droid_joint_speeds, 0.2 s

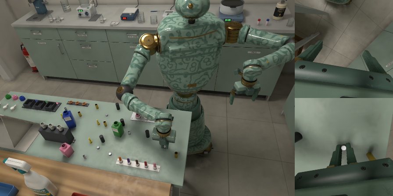R joints 62 38 -60 87 102 -117 100, 525 -247 15, 0 -1 -100, 35 94 -1, 14. L joints 97 51 -91 124 123 -108 107, 399 199 133, 0 0 -100, 0 100 0, 110. Torso joints 322. Base. Camera 1125 -323 952, -72 2 -69, 12 99 -9

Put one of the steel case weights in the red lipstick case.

[0.03, 0.02, -0.01, 0.04, 0.06, -0.04, 0.05, 1.00, 0.00, 0.00, 0.00, 0.00, 0.00, 0.00, 0.00, 0.00, 0.000, 0.000, 0.000, 0.00]
